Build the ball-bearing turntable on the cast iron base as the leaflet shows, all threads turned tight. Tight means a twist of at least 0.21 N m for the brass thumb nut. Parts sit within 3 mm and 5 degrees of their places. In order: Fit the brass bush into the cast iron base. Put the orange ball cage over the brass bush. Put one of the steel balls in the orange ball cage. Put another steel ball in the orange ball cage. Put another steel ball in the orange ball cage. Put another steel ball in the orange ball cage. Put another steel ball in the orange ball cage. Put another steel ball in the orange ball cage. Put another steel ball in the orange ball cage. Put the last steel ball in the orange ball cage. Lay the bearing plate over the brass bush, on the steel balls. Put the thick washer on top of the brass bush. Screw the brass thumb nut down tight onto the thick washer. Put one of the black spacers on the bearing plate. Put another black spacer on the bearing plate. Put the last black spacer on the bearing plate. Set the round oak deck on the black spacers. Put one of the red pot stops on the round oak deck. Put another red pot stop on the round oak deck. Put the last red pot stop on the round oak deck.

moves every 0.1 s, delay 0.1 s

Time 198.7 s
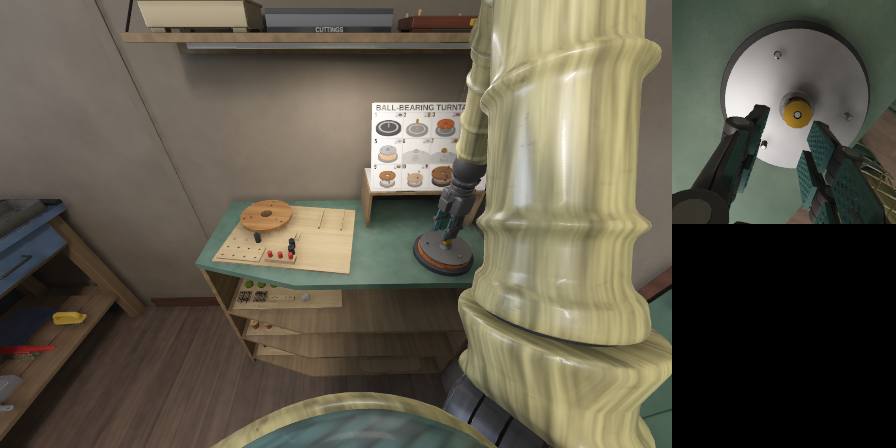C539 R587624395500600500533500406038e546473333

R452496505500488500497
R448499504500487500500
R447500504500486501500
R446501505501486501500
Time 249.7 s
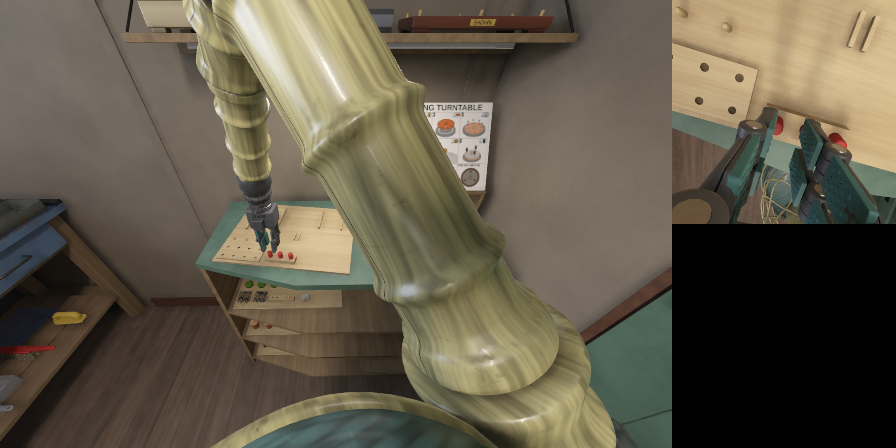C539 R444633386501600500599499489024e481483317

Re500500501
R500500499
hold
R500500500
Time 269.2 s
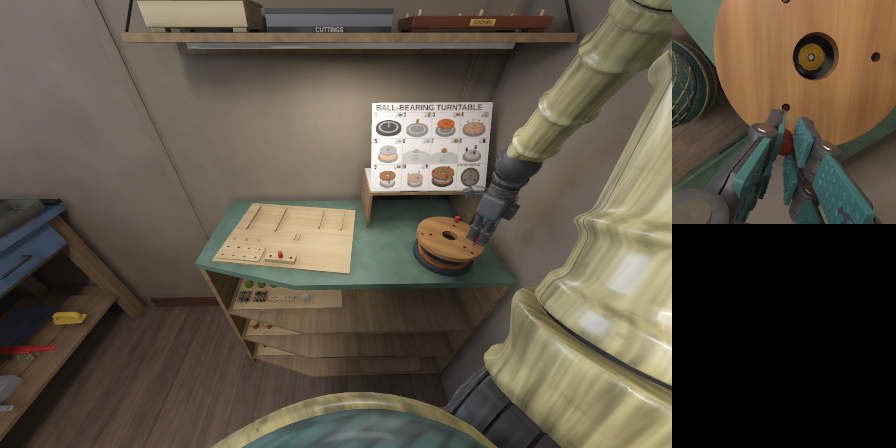C539 R605615377500600500578500563011e576463309

R498509493e486502511
R497510493e492502509
R498509494e499502505
R499508496e503503504
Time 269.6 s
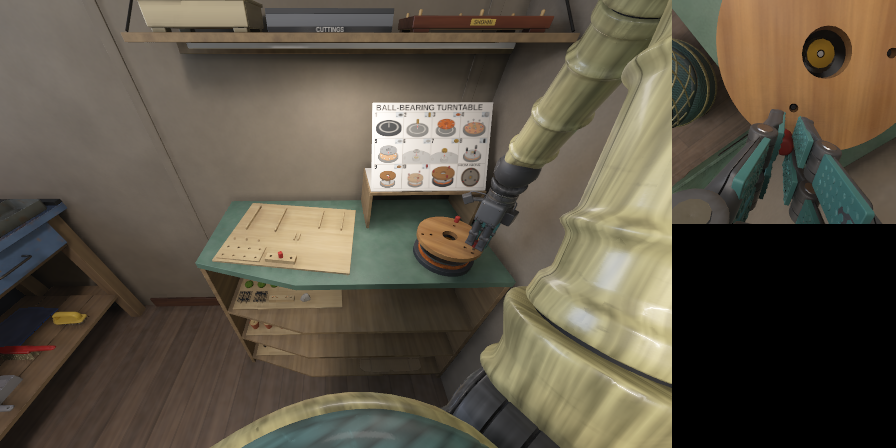C539 R604618375500600500578500563011e573463312

R500507498e503503505
R499507500e503503505
R499507500e503504505
R500507499e502504505
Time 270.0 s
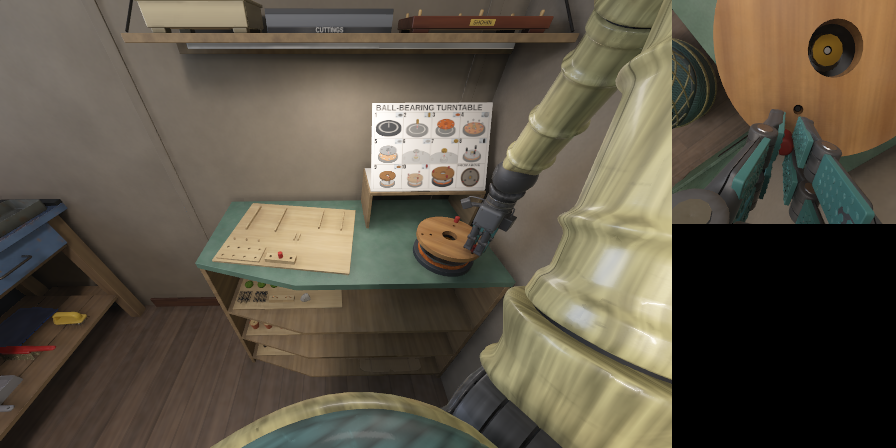C539 R604622374500600500578500563011e574464314

R500506499e503503505
Re502502503
R499501500
hold
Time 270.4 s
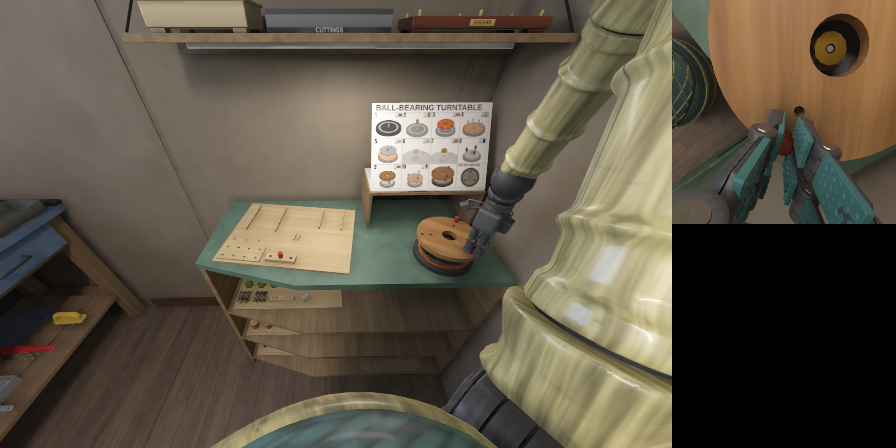C539 R604624374500600500578500563011e575466316

hold
R500501500500500499512
hold
hold
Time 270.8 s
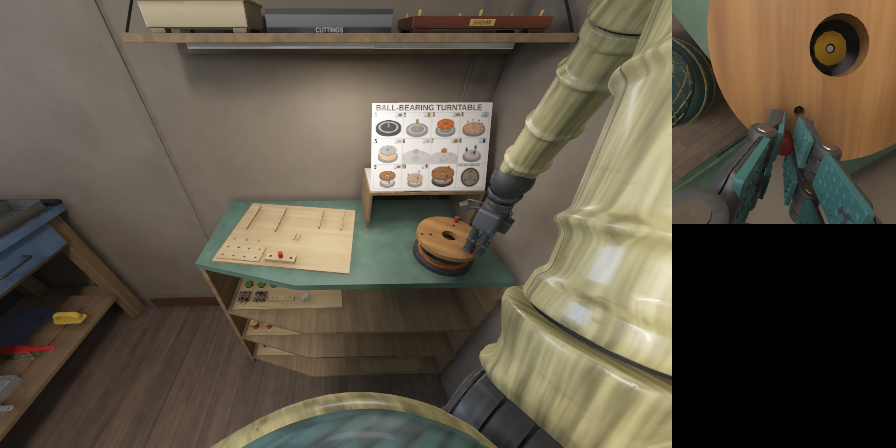C539 R604624374500600500578499563016e574466316

hold
hold
hold
hold
R499488500
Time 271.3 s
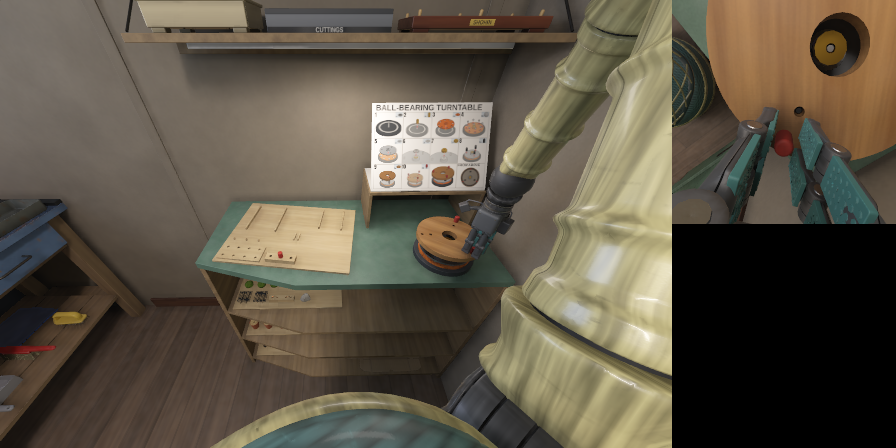C539 R604624374501600500578499563023e574466316

R499477499e488490486
R495475499500501500500e480490489
R489481500e479493493
R481488503499501500500e479495495
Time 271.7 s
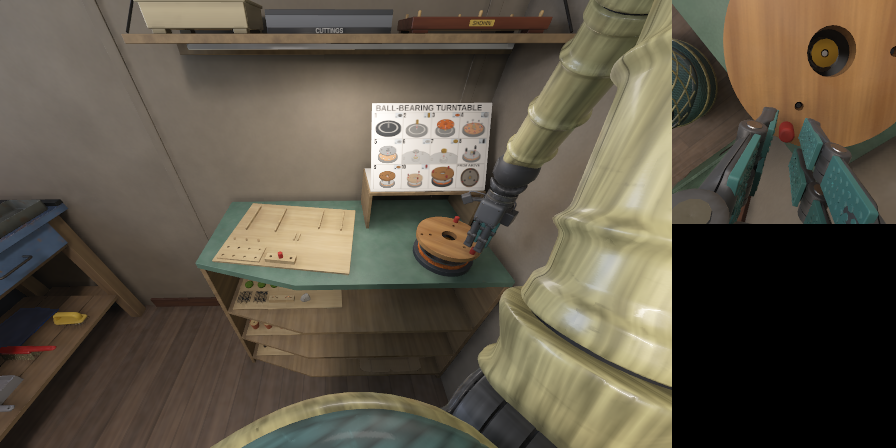C539 R603616374500600501579499562023e569463313

R472493503499503501500e476495497
R462496503500504501500
R453499503500504500500
R448503503500505500500
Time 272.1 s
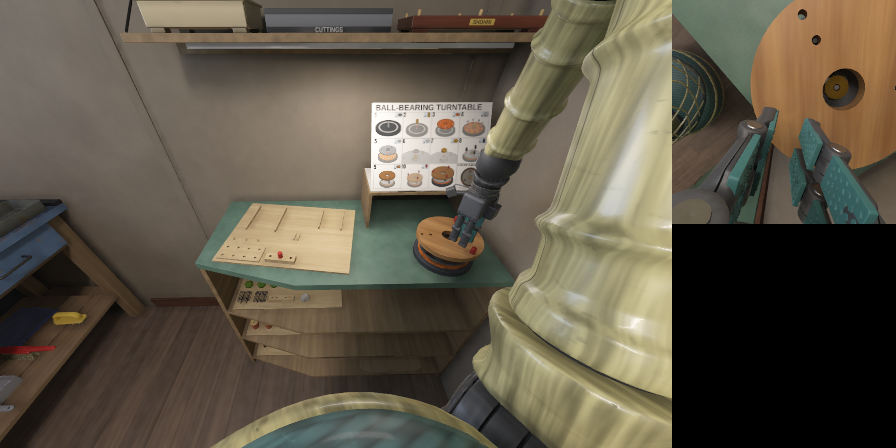C539 R589613375500600500581500558023e558460311

R447505504500505500500
R447506504500505501500
R447505504500505501500
R447506503500505501500e463504502
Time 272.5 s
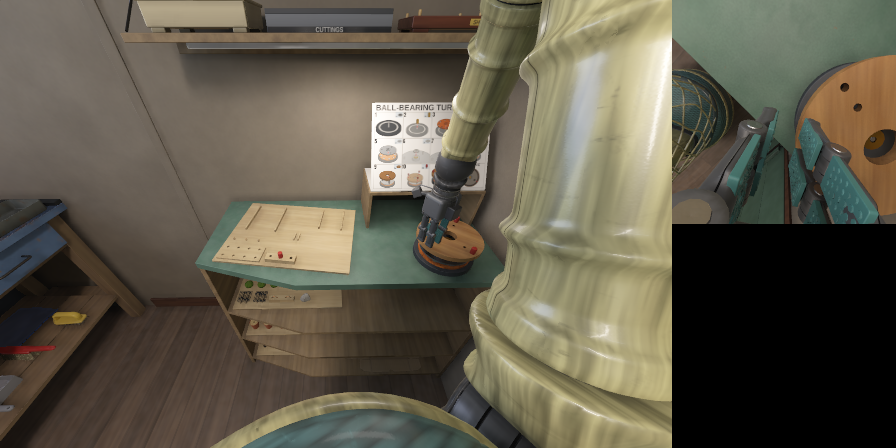C539 R566616377501600500585500552023e542460312

R447506504500505501500
R447506504500505501500
R447505504501505501500
R447506504501505501500
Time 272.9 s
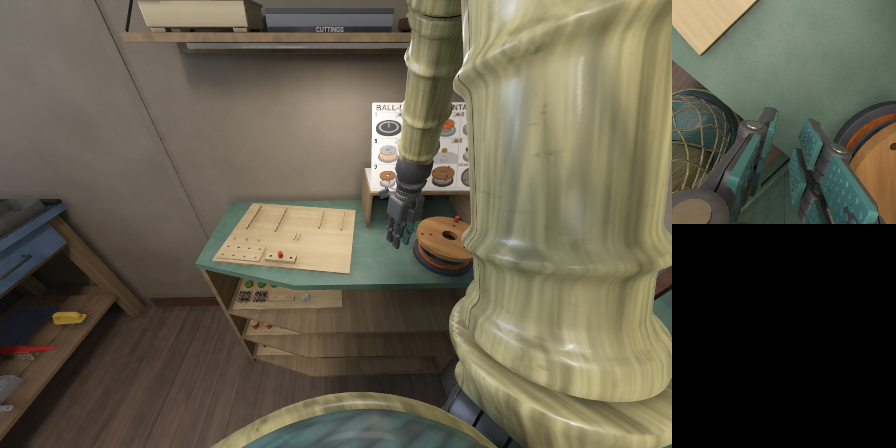C539 R543619378501600500589500546023e524463312

R447505504500505501500
R447506504500505501500e463509497
R447506505500505501500e462511495
R447505505500505501500e464511494
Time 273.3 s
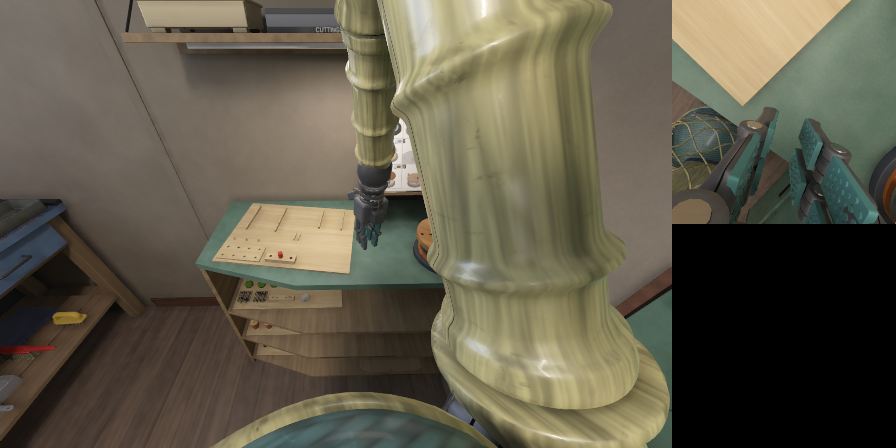C539 R520622380501600500592499539023e507466311

R447505505500505501500
R447505504500505501500
R447506504500505501500e479509497
R447506505500505501500e489506501
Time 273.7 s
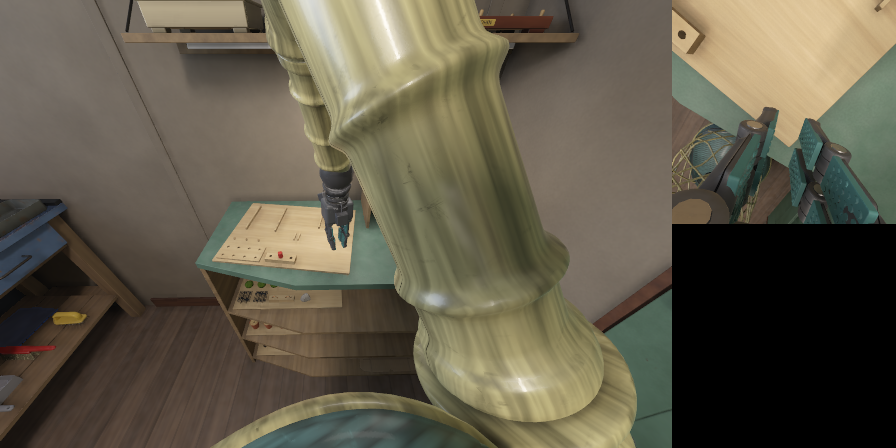C539 R497624381501600499595499532023e491472308

R447505505501505501500e497505506
R447506505501505501500e501504510
R448505505500505501500e497507510
R452506505500505501500e494509510
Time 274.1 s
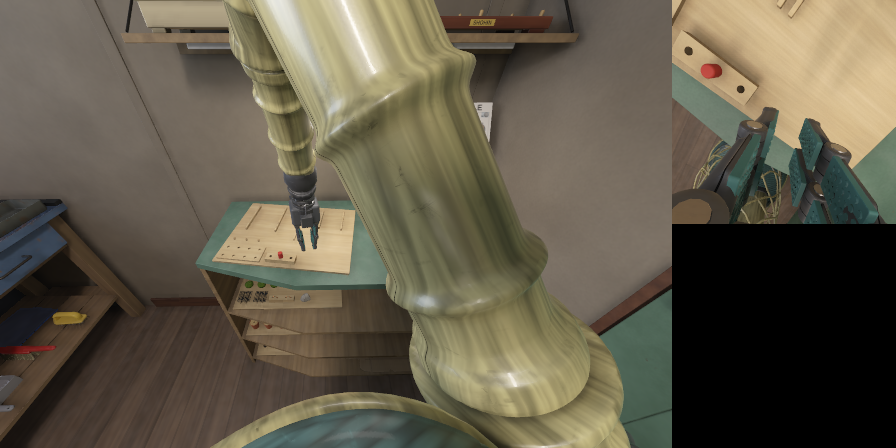C539 R474627383501600500597499524023e486475309

R457507504500504501500e496509511
R466508503500503501500e498508512
R474509502500503501500e495508510
R483510502e496507509
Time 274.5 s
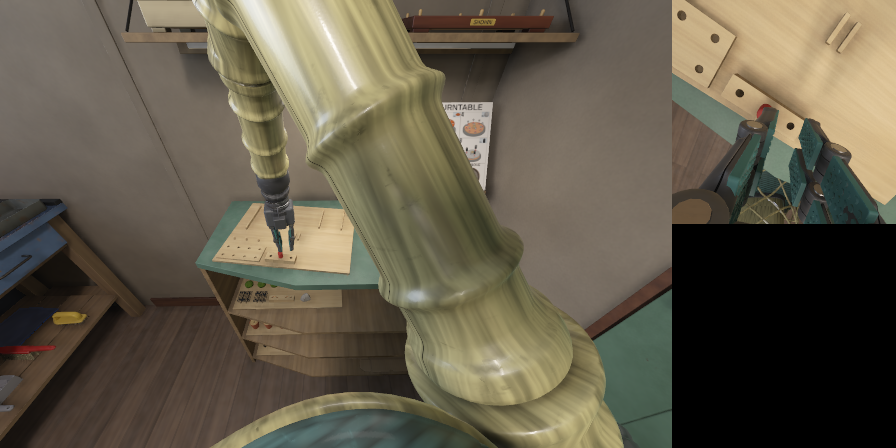C539 R457631385501600500598499519023e483479313

R489509501e499506509
R495506500e502503506
hold
hold
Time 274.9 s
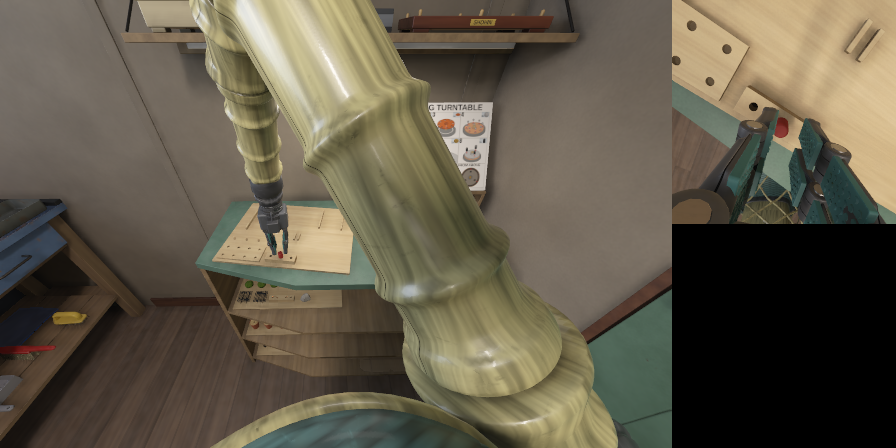C539 R453634385500600499598500518023e481482316

R500499500
R500501500
R499509501
R497516501
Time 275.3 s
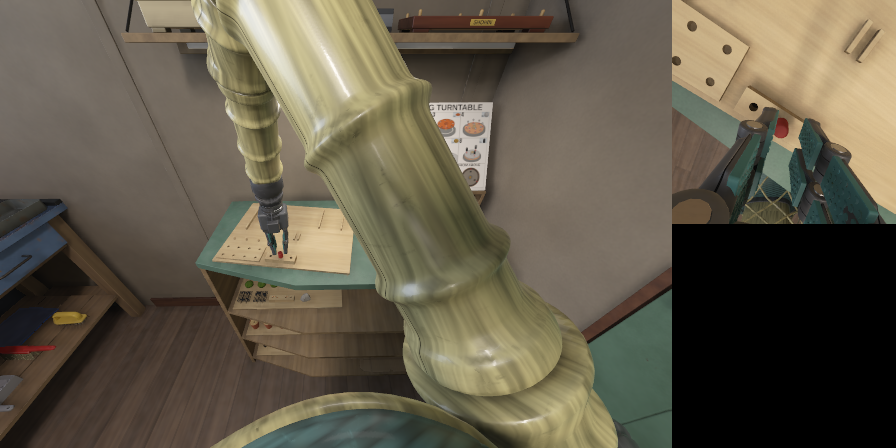C539 R453635385500600500598500518023e482482316

R497518500
R499515499
R500508500
hold
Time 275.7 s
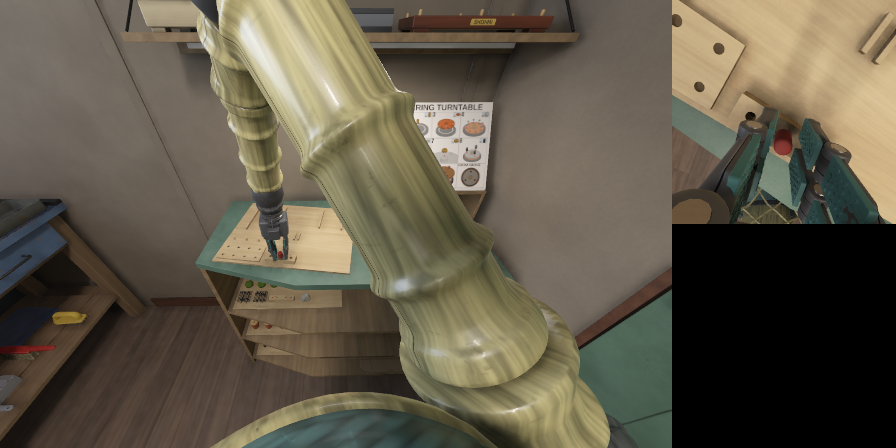C539 R452642385500600500598500518023e480486320

hold
R500500499501500500477
hold
hold
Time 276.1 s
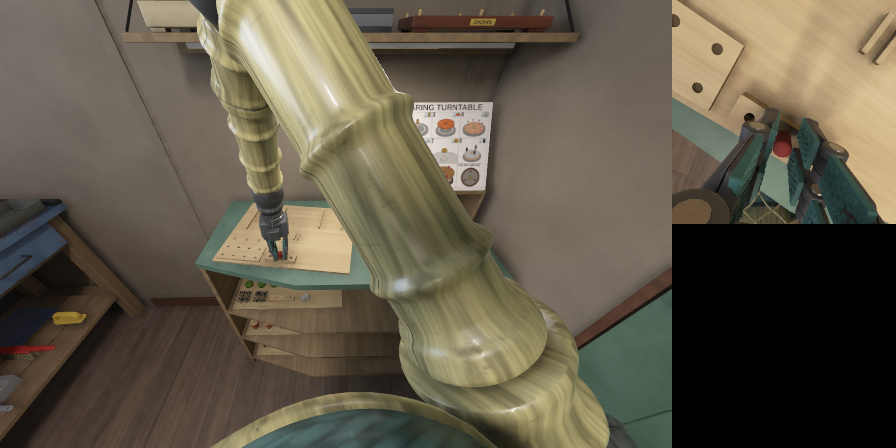C539 R452642385500600500598500518013e479486320

hold
hold
hold
R500488500
R501478500
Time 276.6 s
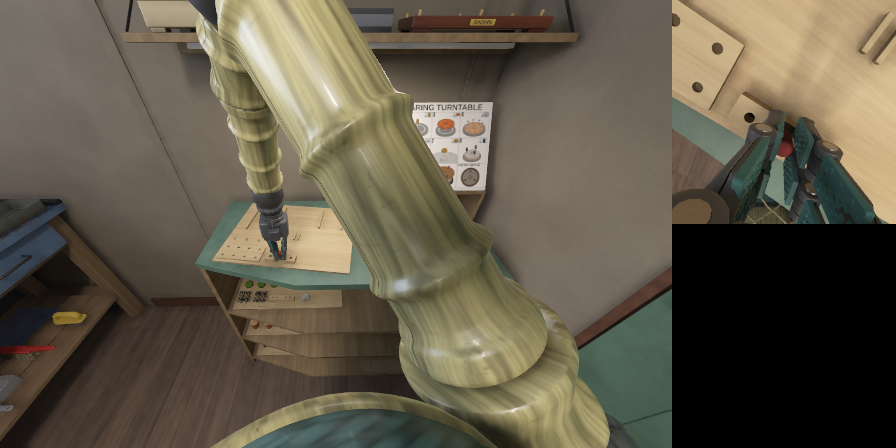C539 R452641385500600500598500518012e479486320

R505475500
R511479500
R520482502
R530485503499500500500
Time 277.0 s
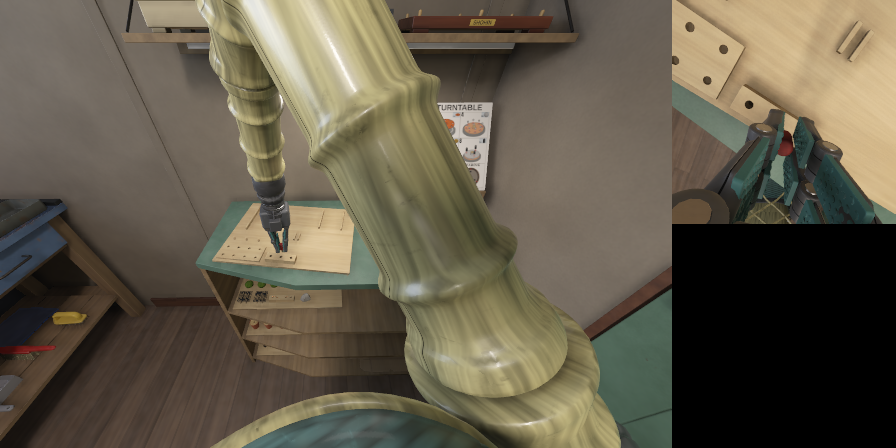C539 R455632385500600501598500518012e483481316

R541486505
R549488505
R552489505
R553491505
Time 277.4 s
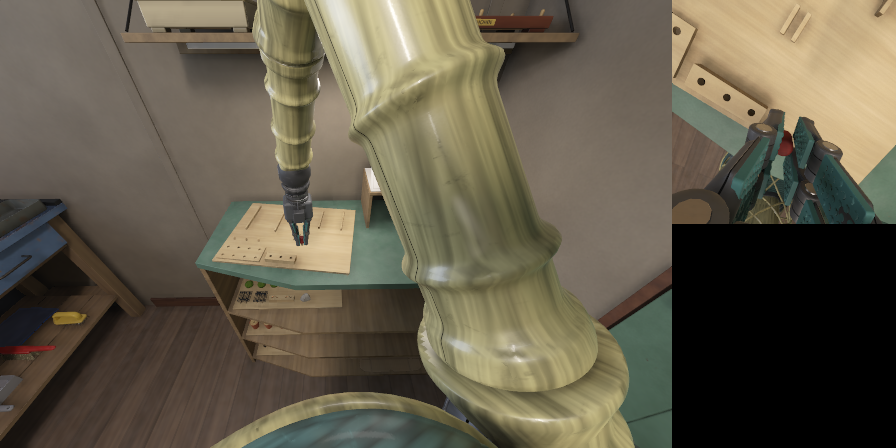C539 R474626388499600500598501518012e496474317

R554492505
R555492505
R555492505e529491501
R554491505
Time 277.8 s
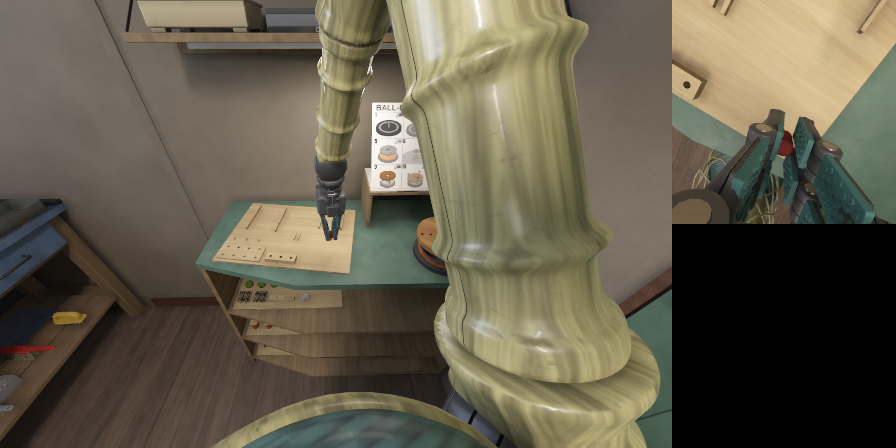C539 R498622390499600500598501518012e512469319

R553492505
R554492506
R555492506
R554491505
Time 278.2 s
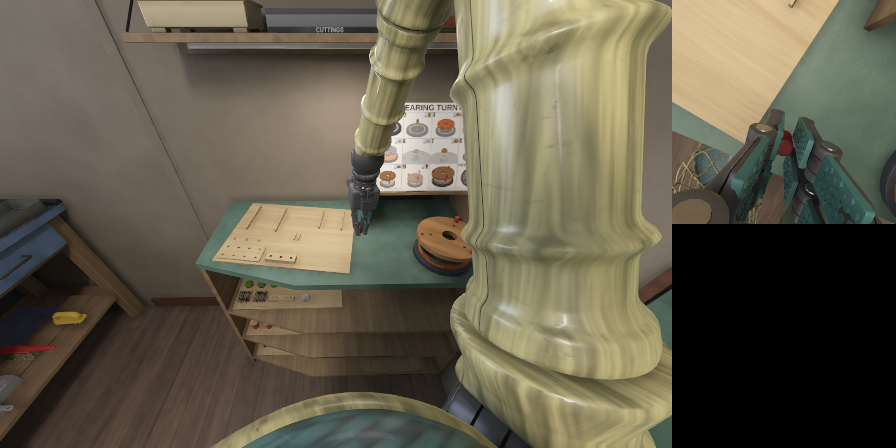C539 R521619393499600500598501517012e527466320

R554491505
R554491505
R554492506
R554492506
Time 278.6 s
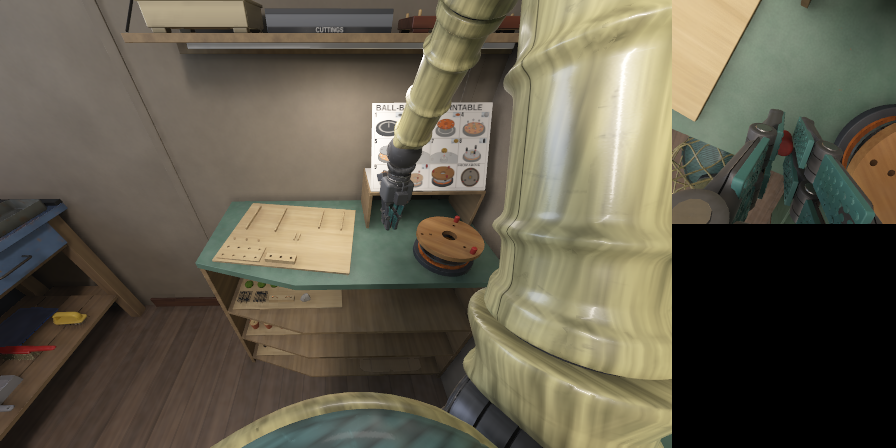C539 R545615395499600500598501517012e543464320

R550493505
R545496505
R536499504
R528501503
